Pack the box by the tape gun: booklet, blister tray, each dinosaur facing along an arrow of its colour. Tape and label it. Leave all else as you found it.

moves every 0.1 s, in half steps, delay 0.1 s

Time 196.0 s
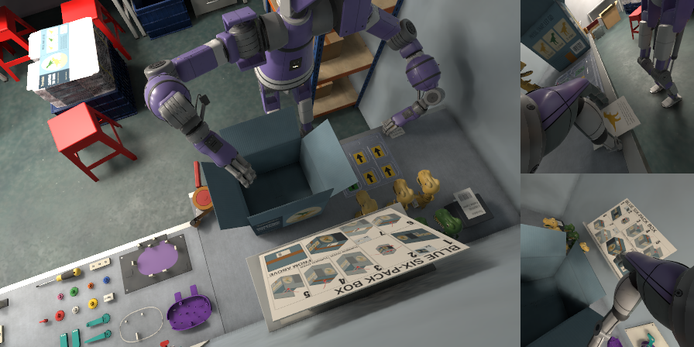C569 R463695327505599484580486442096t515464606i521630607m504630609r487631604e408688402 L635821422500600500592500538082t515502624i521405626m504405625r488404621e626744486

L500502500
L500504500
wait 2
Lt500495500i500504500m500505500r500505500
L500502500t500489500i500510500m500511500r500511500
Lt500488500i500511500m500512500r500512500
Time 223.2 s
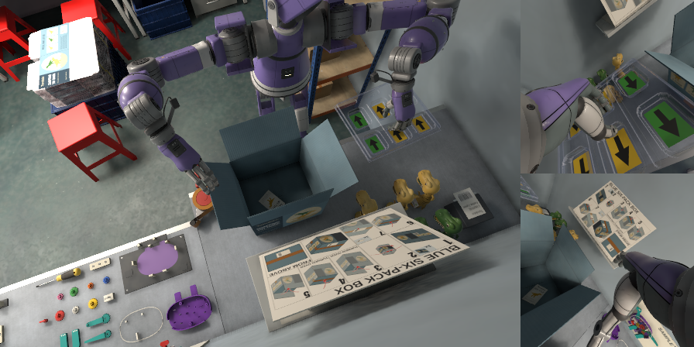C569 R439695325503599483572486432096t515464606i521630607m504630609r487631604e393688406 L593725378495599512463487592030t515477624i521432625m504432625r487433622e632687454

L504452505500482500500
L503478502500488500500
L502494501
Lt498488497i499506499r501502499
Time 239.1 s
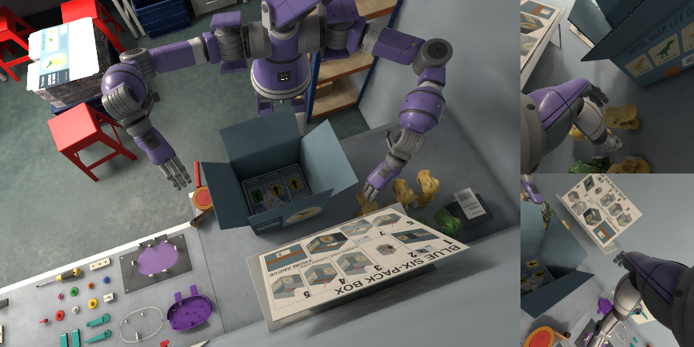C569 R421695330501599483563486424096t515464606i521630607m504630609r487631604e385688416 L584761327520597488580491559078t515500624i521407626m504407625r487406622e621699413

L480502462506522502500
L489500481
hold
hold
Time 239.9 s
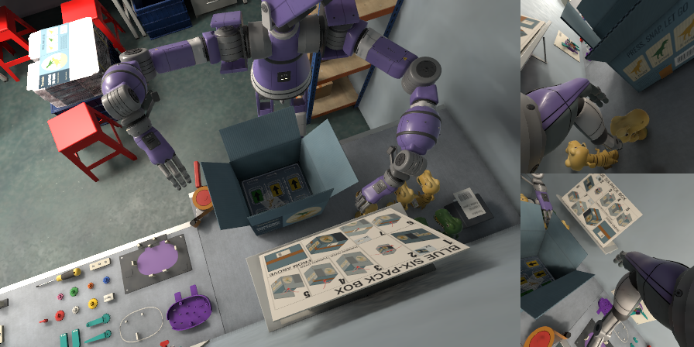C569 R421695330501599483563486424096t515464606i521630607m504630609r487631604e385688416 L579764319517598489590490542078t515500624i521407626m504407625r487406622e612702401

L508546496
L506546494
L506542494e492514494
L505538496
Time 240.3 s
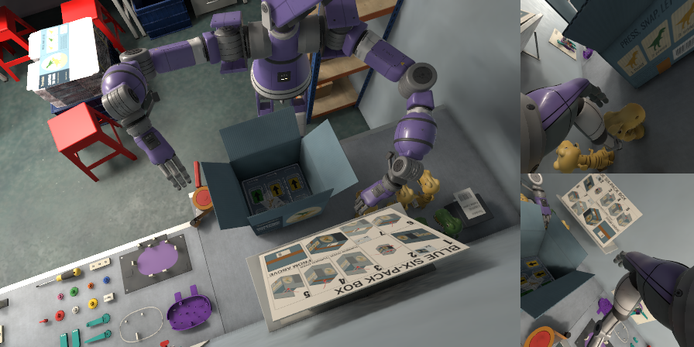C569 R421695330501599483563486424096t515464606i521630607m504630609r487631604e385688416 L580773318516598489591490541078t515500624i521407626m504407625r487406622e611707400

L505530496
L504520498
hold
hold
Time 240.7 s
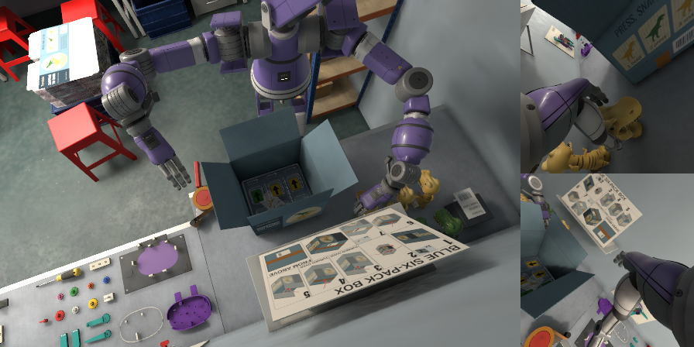C569 R421695330501599483563486424096t515464606i521630607m504630609r487631604e385688416 L581780317516598489591490541078t515500624i521407626m504407625r487406622e609710399

L500500500
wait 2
Lt500495500i500503500m500505500r500504500
hold
Lt500495500i500503500m500505500r500504500
Lt500495500i500503500m500505500r500504500
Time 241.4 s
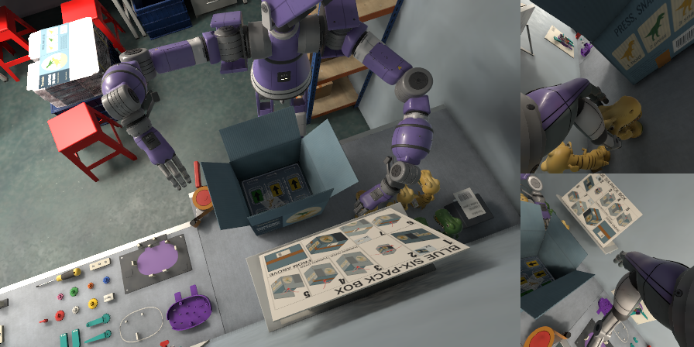C569 R421695330501599483563486424096t515464606i521630607m504630609r487631604e385688416 L581780317516598489590490541072t515497624i521409626m504411625r487409622e609710399

Lt500495500i500503500m500505500r500505500
Lt500495500i500503500m500505500
Lt500496500i500504500m500505500r500505500
Lt500496500m500505500r500505500
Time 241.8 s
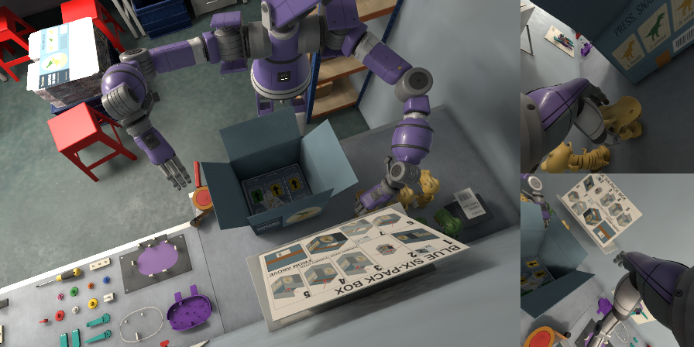C569 R421695330501599483563486424096t515464606i521630607m504630609r487631604e385688416 L581780317516598489590490541062t515491624i521412626m504417626r487414622e609710399

Lt500496500i500504500m500505500r500505500
Lt500501500i500504500m500501500r500505500
Li500504500r500505500
Li500504500r500505500
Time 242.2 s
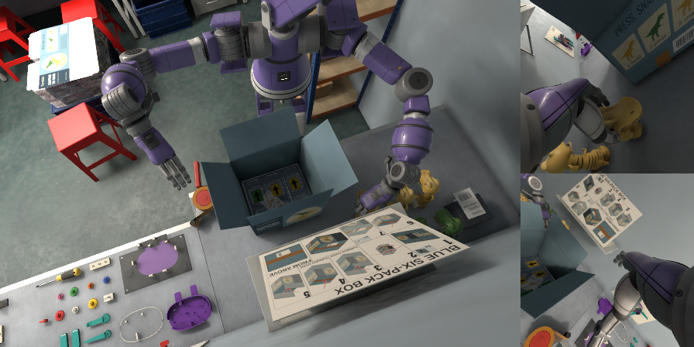C569 R421695330501599483563486424096t515464606i521630607m504630609r487631604e385688416 L581780317516598489590490541056t515489624i521417626m504420626r488420622e609710399

Li500505500r500505500
Li500505500r500505500
Li500505500r500506500
Li500506500r500506500
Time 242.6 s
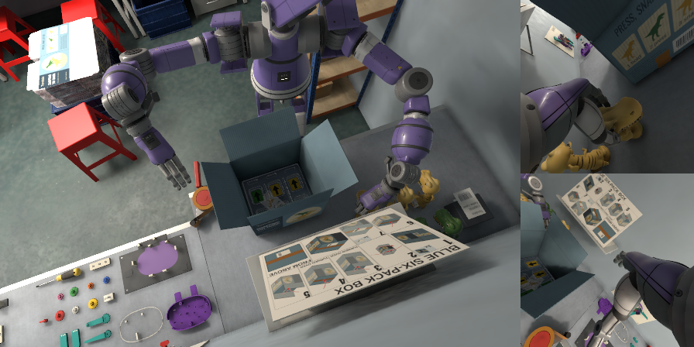C569 R421695330501599483563486424096t515464606i521630607m504630609r487631604e385688416 L581780317516598489590490541054t515490624i521423626m504420626r488426622e609710399

Li500506500r500506500
Li500506500r500506500
Lt500493500i500502499m500502499r500498500
Lt500484499i500505498m500504499r500496500
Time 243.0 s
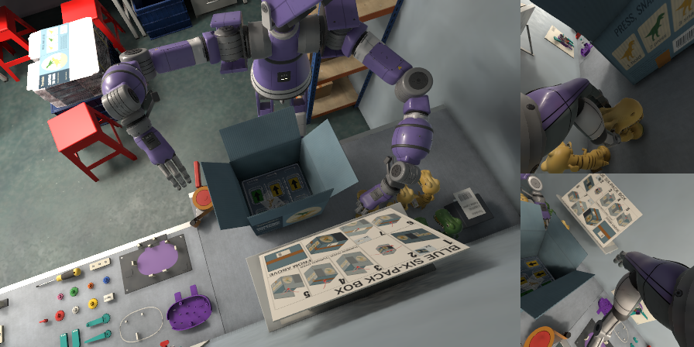C569 R421695330501599483563486424096t515464606i521630607m504630609r487631604e385688416 L581780317516598489590490541053t515492624i521428626m504420626r487433622e609710399

Lt501476498i500509498m500506499
Lt501478497i500512497r500500499
Lt501479497i500514497m501508499r500506498
Li499515497
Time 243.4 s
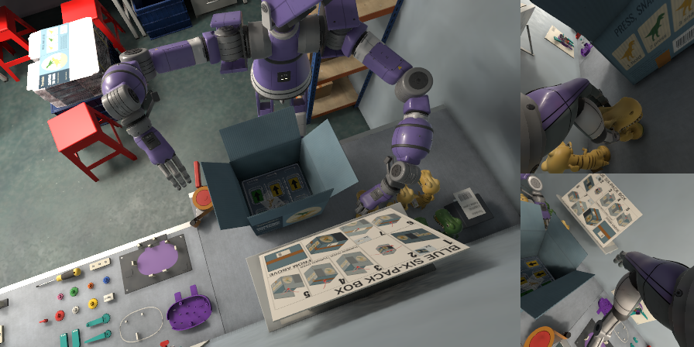C569 R421695330501599483563486424096t515464606i521630607m504630609r487631604e385688416 L581780317516598489590490541048t515487625i521427625m504421625r487429622e609710399

Lr501504499
Lt501478496
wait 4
L500494500
L502486501
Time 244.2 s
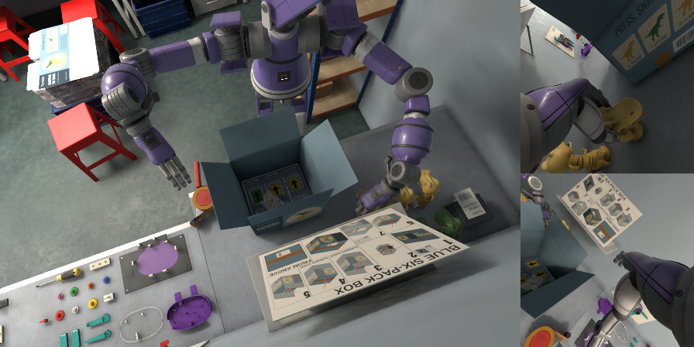C569 R421695330501599483563486424096t515464606i521630607m504630609r487631604e385688416 L581780317516598488591490541048t516488624i521428626m504422625r488432621e609710399

L500470500
L501450503
L499430509500502500500
L497412512e516454516
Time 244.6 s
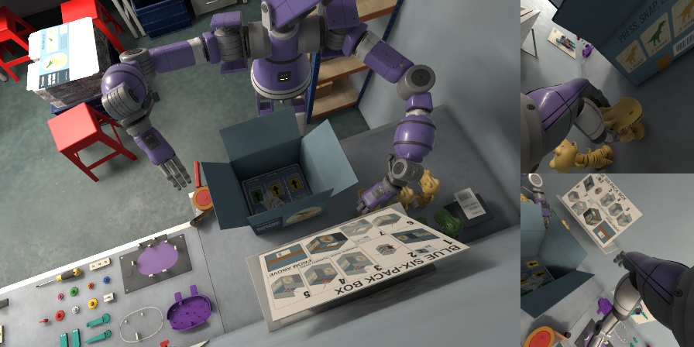C569 R421695330501599483563486424096t515464606i521630607m504630609r487631604e385688416 L582773317516598488591490541047t516488624i521428626m504422625r488432621e611707400

L497396515
L496388517
L497384519
L497382519501502498500r500502500e506450513
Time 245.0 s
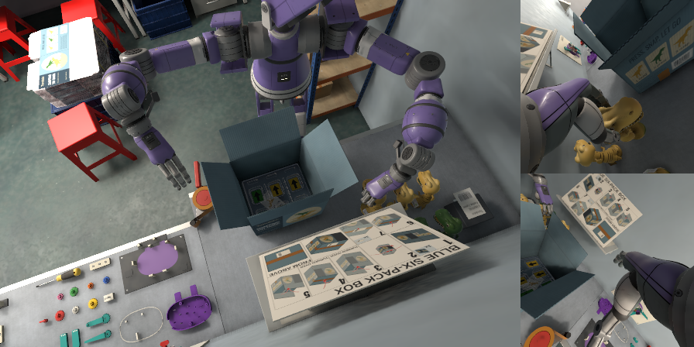C569 R421695330501599483563486424096t515464606i521630607m504630609r487631604e385688416 L581752320516598488591490541047t516488624i521428626m504422625r488432621e614697404

L497382519e501448510
L495382518e496452507
L495380518e492454504
L497384519e488454499
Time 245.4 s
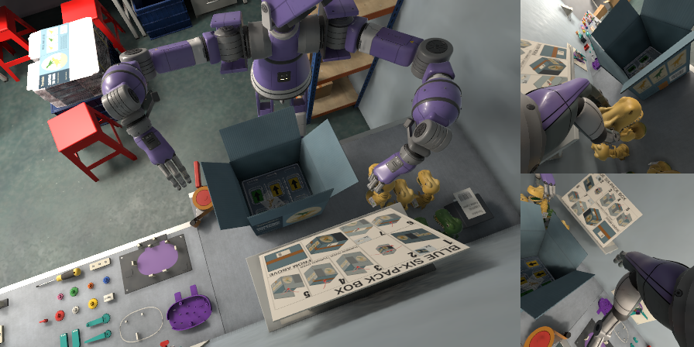C569 R421695330501599483563486424096t515464606i521630607m504630609r487631604e385688416 L580725325517598488591489540047t516488624i521428626m504423625r488432621e615687407

L497386519501502498500e483452496
L495380518e477448494
L495382518e473446494
L493384522e468444491
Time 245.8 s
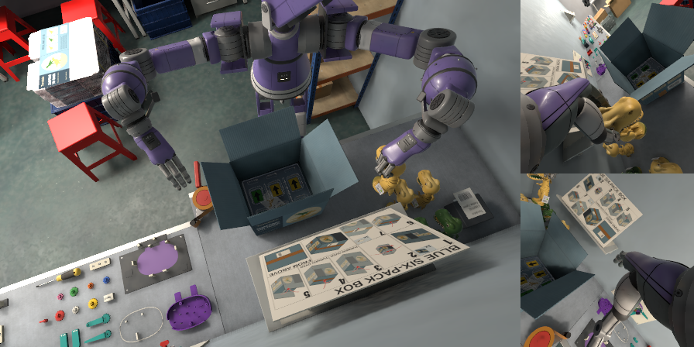C569 R421695330501599483563486424096t515464606i521630607m504630609r487631604e385688416 L579700329518598488591488539047t516488624i521428626m504423625r488432621e612676407

L481394528503502499500e466446497
L467406535504502501500
L448422545506502502500
L432436555505502503500
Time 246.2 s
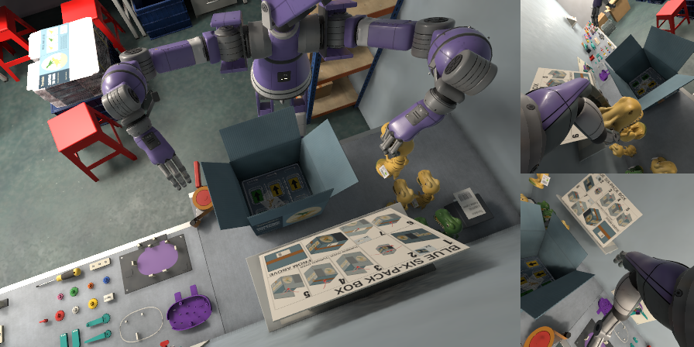C569 R421695330501599483563486424096t515464606i521630607m504630609r487631604e385687416 L575676335517598490592488538047t516488624i521428626m504423625r488432621e605665406

L421446560505504503500
L416454562507504504500
L411474554505504503500e487478508
L412500542e493484510
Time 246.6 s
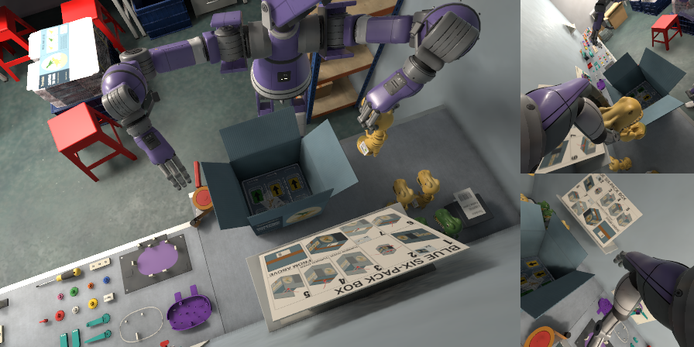C569 R421695330501599483563486424096t515464606i521630607m504630609r487631604e385687416 L559663348514599493593489535047t516488624i521428626m504423625r488432621e601658407

L410526534500502500500m499507498
L411554522497502501500
L409568514494502501500
L406576512496500499500
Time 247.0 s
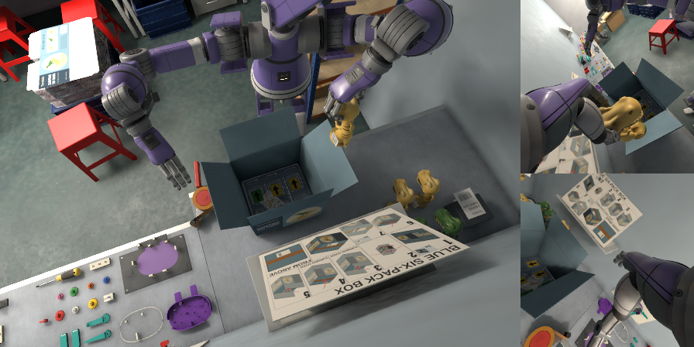C569 R421695330501599483563486424096t515464606i521630607m504630609r487631604e385688416 L539668356515599493594489534047t516488624i521428626m504423625r487432621e600657407

L410574512496500499500e483502482
L417568512493500500500e481498482
L436554510e481498485
L456538504497502501500
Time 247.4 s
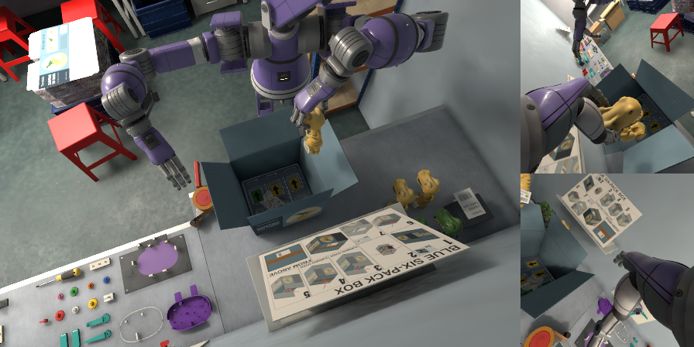C569 R420695330501599483563486424096t515464606i521630607m504630609r487631604e385687416 L519684359516598488593489534047t516488624i520428626m503423625r487432621e597658403

L474520502
L490510501
hold
hold
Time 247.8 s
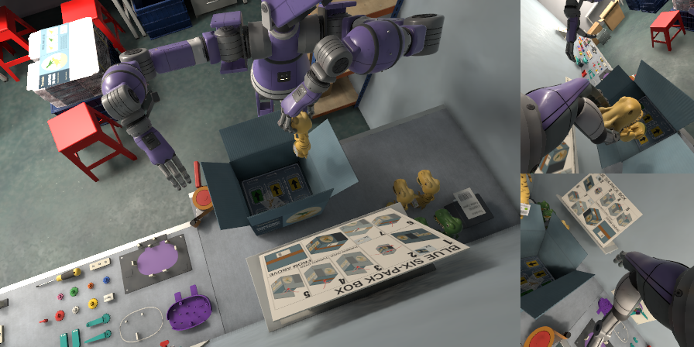C569 R421695330501599483563486424096t515464606i521630607m504630609r487631604e385688416 L513690360516598487594489533047t516488624i520428626m503423625r487432621e594658401

L501498498
L498508499497500501500
L497528501496502502500
L497552501493502503500t500478497
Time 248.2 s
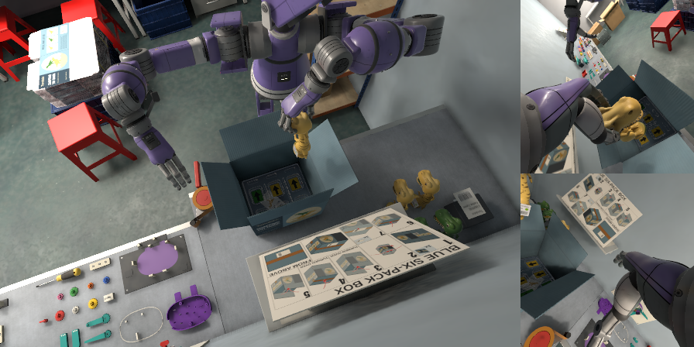C569 R421695330501599483563486424096t515464606i521630607m504630609r487631604e385688416 L513690359515598486594490533047t516488624i520428626m503423625r487432621e594658401

L497576501493502503500e521526497
L497594501496502502500e518528495
L500602500
L500600500
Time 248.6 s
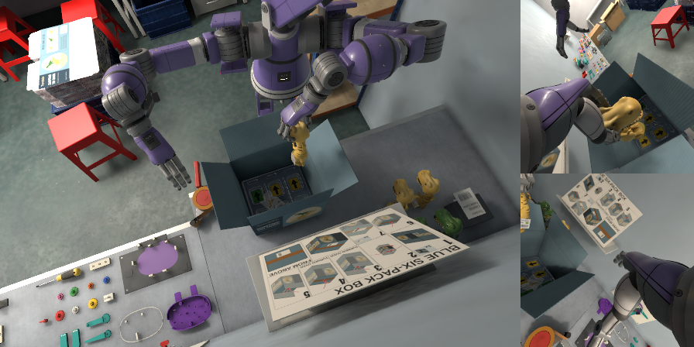C569 R421696330501599483563486424096t515464606i521630607m504630609r487631604e385688416 L512706359514597482594493532047t516488624i520428626m503423625r487432621e598664400

L500606500
L500598500e504536483
L500602500e498534482
L500604500
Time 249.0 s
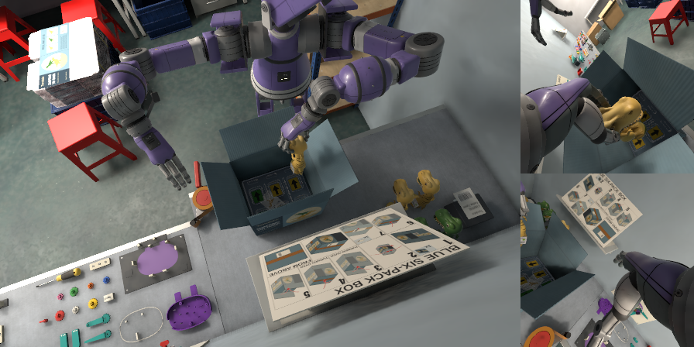C569 R421696330501599483563486424096t515464606i521630607m504630609r487631604e385687416 L512728359513597482594493532047t516488624i520428626m503423625r487432621e600672396

L500600500
L500596500
L500584500
L500576500e494542487
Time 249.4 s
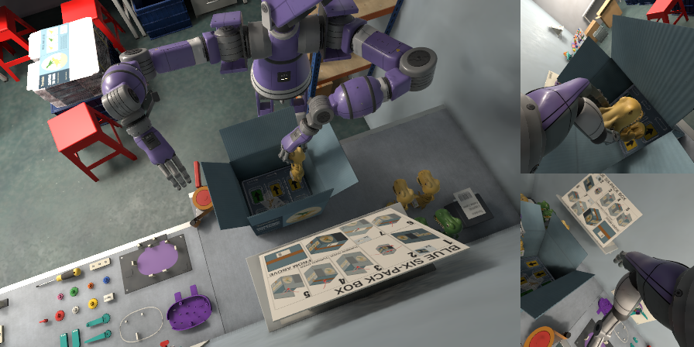C569 R421695330501599483563486424096t515464606i521630607m504630609r487631604e385688416 L512750359513598482594493532047t515488624i520428626m503423625r487432621e599683392

L500566500t499478496i500513497e493536488
L499556502
L501544503
L500524500
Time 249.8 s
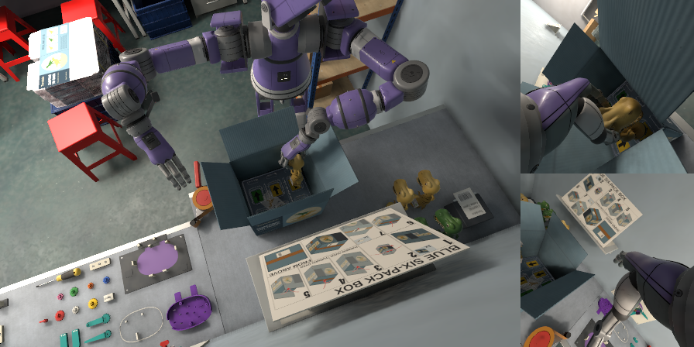C569 R421696330501599483563486424096t515464606i521630607m504630609r487631604e385688416 L512766359513598482594493532047t515488624i521428626m503423625r487432621e598692389

L500508500
L500502500
hold
hold
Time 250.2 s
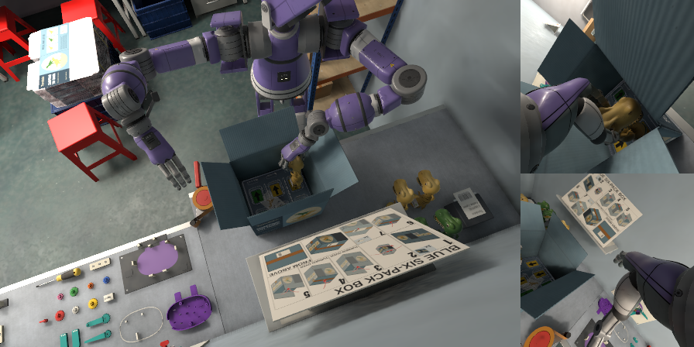C569 R421695330501599483563486424096t515464606i521630607m504630609r487631604e385687416 L512769359513598482594493532047t515488624i521428626m503423625r487431622e598694388

L500502500
L500506500
L500510500
L500510500500498500500
L499510502
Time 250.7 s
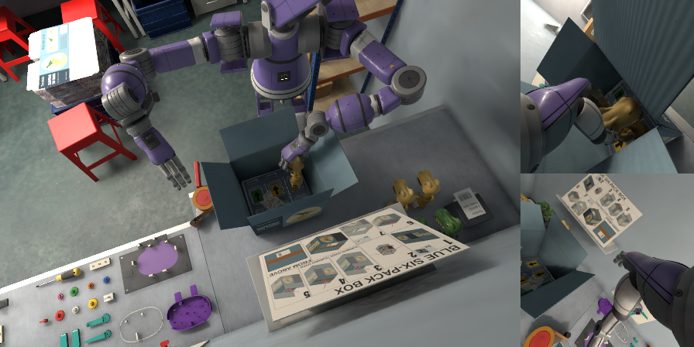C569 R421695330501599483563486424096t515464606i521630607m504630609r487631604e385688416 L512770359513597482594493532047t515488624i521428626m503423625r487431622e598695388

L499510502
L500512500
L500512500500498500500
L502512501
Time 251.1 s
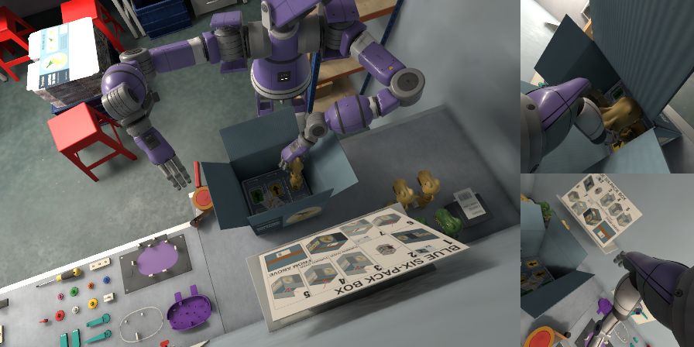C569 R421695330501599483563486424096t515464606i521630607m504630609r487631604e385688416 L512773359513597482594493533047t514488624i521428626m503423625r487431622e597697388

L502516501t502478497m501508498
L502518501
L500500500500500500500
L503498499
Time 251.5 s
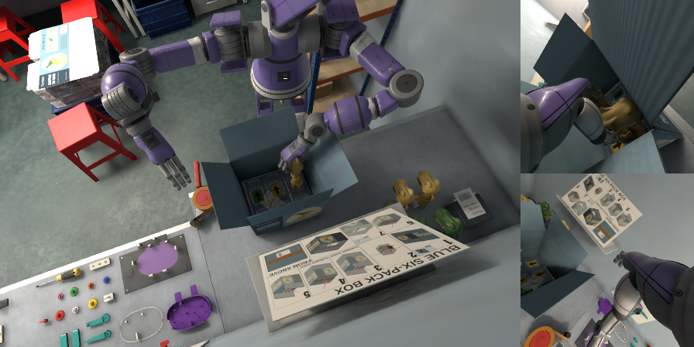C569 R420695330501599483563486424096t515464606i521630607m504630609r487631604e385687416 L511774360513597482594493534047t514488624i521429625m504423625r487431622e597698388

hold
hold
hold
hold
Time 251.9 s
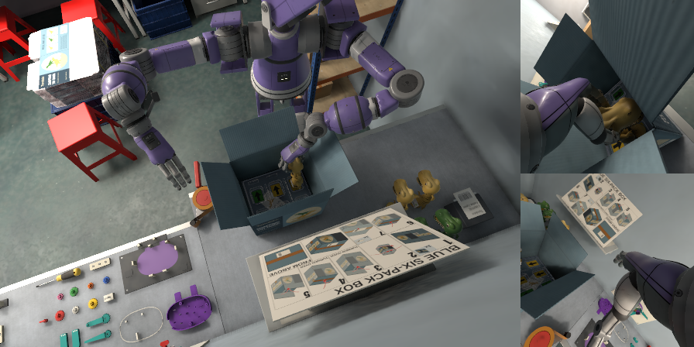C569 R421695330501599483563486424096t515464606i521630607m504630609r487631604e385688416 L512773360513597482594493534047t515488624i521429625m504423625r487431621e597698388

L503500499
L504494501
L502488501
L500482500
L500482500
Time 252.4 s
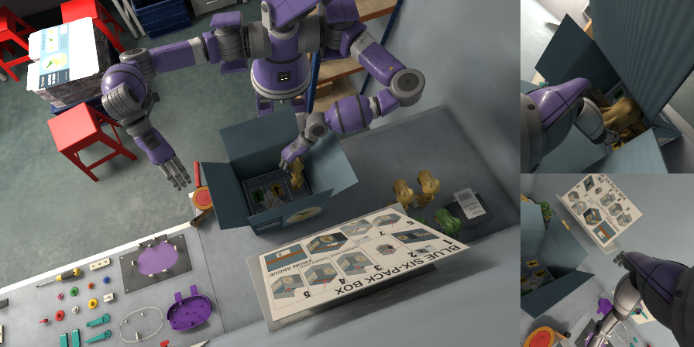C569 R421695330501599483563486424096t515464606i521630607m504630609r487631604e385688416 L512772360513597482594493534047t515488624i521429625m504423625r487431621e598697388

hold
L500496500
hold
hold
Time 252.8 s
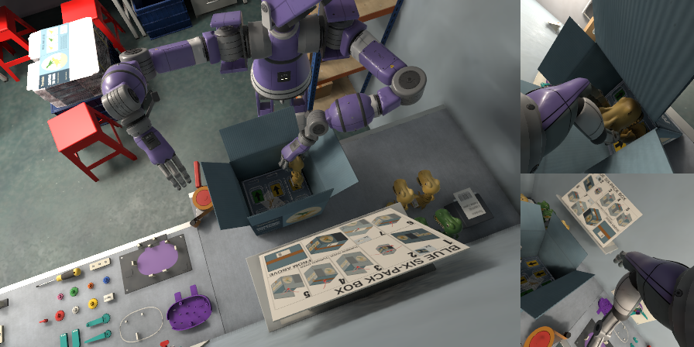C569 R421695330501599483563486424096t515464606i521630607m504630609r487631604e385688416 L512770360513597482594493534047t515488624i521429625m504423625r487431621e598696389

hold
L500504500t502478497r500502500
L500510500502500501500
L500512500501498503500
L500512500
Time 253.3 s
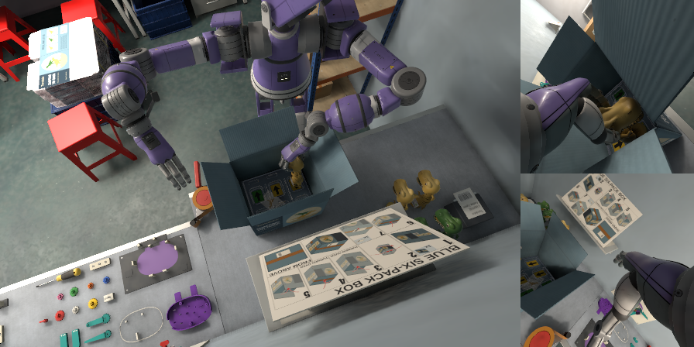C569 R421695330501599483563486424096t515464606i521630607m504630609r487631604e385688416 L512771360513598483594494534047t516488624i521429625m504423625r487432622e598696389

L500512500
L500510500
L502512501
L502516501502500501500
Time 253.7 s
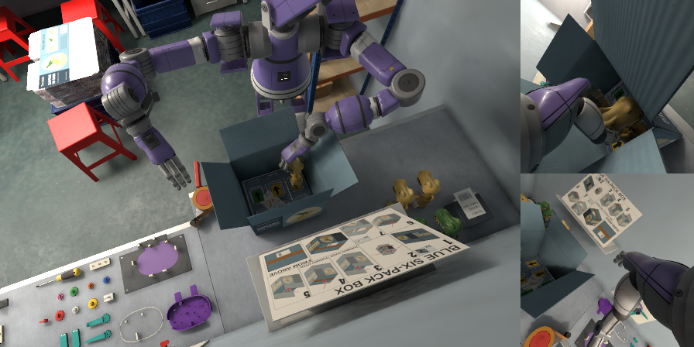C569 R421695330501599483563486424096t515464606i521630607m504630609r487631604e385687416 L512773360512598482594495534047t516488624i521429625m504423625r487432622e598698389

L502518501
L500498500500500500500
hold
L500500500
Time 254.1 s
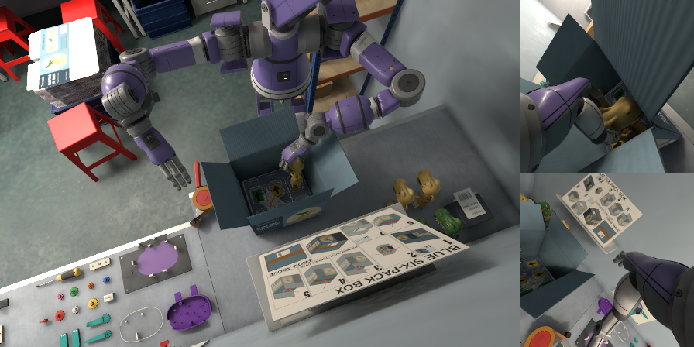C569 R421696330501599483563486424096t515464606i521630607m504630609r487631604e385688416 L512773359512598482594495535047t516488624i521429625m504424625r487432622e599699389

hold
hold
hold
L500494500
L500488500
